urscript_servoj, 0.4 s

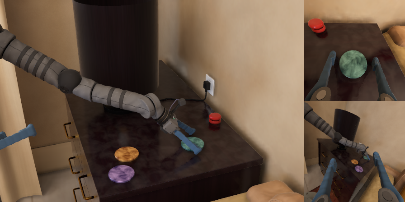R joints -16 23 39 138 -96 96 -101, 340 -237 299, 44 89 -9, 83 -36 43, 124. L joints 55 0 -27 32 10 -50 -132, 856 186 21, 72 11 -68, 15 -99 0, 124. Camera 804 -1089 866, -8 88 -46, 100 9 -1
servoj([-0.2805, 0.4027, 0.6848, 2.3999, -1.6818, 1.6775, -1.7597]) # right
rq_move(0) # right
servoj([0.9551, 0.0026, -0.4779, 0.5672, 0.1775, -0.8648, -2.2998]) # left
rq_move(0) # left

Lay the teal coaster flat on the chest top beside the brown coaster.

servoj([0.9524, 0.0041, -0.4775, 0.5733, 0.1779, -0.8686, -2.2988]) # left
rq_move(145) # left
